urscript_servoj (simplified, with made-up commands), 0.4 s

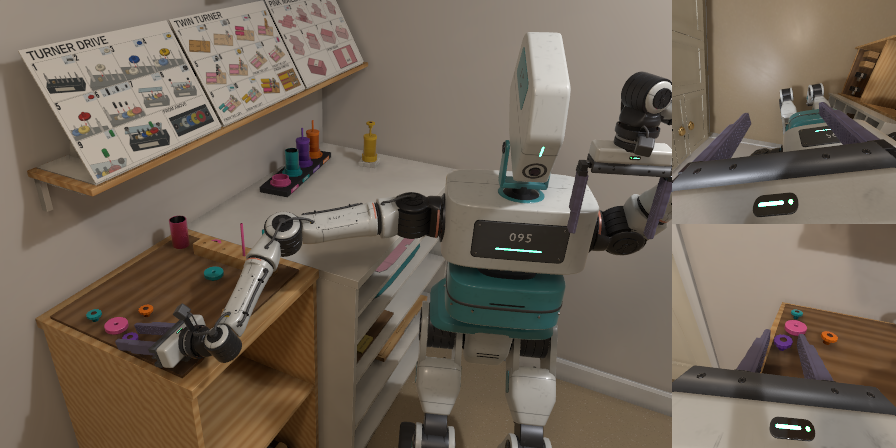R joints 81 74 -104 65 23 -89 -68, 358 -842 33, -25 -93 -26, -97 26 1, 50. L joints 162 30 -107 92 -27 109 -117, 275 133 351, 0 0 -100, 0 -100 0, 128. Torso joints 246. Base. Camera 1291 -242 876, -87 -13 -48, -15 99 0
right: servoj([1.4126, 1.2934, -1.8208, 1.1412, 0.4080, -1.5588, -1.1838])
right: rq_move(155)
left: servoj([2.8265, 0.5163, -1.8752, 1.6007, -0.4797, 1.9062, -2.0348])
left: rq_move(0)
set_torso([0.246])
set_base([0.000, 0.000, 0.0000])

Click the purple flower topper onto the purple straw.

right: servoj([1.4136, 1.2935, -1.8203, 1.1405, 0.4077, -1.5588, -1.1856])
right: rq_move(211)
set_base([0.000, 0.000, 0.0001])
